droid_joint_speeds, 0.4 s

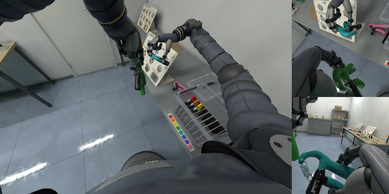R joints 74 40 -53 61 137 -92 -41, 556 -177 344, -43 53 -73, 28 85 45, 50, tips 15 13 124, 23 78 125, 7 79 125, -10 43 56, -22 42 51. L joints 114 18 -74 109 97 -90 79, 385 -53 429, -24 -8 -97, -92 33 20, 52, tips 15 -11 124, 24 -77 126, 6 -79 126, -10 -43 56, -22 -42 51. Torso joints 679. Base. Camera 122 -17 621, 57 -14 -81, -24 -97 0

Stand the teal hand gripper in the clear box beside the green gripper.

[0.00, 0.00, 0.00, 0.00, 0.00, 0.00, 0.00, 0.63, 0.000, 0.000, 0.000, 0.000, 0.000, 0.000, 0.000, 0.000, 0.000, 0.000, 0.000, 0.000, 0.000, 0.000, 0.000, 0.00, 0.00, 0.00, 0.00, 0.00, 0.00, 0.00, 0.62, 0.000, 0.000, 0.000, 0.000, 0.000, 0.000, 0.000, 0.000, 0.000, 0.000, 0.000, 0.000, 0.000, 0.000, 0.000, 0.000, 0.080, -0.008, -0.541]
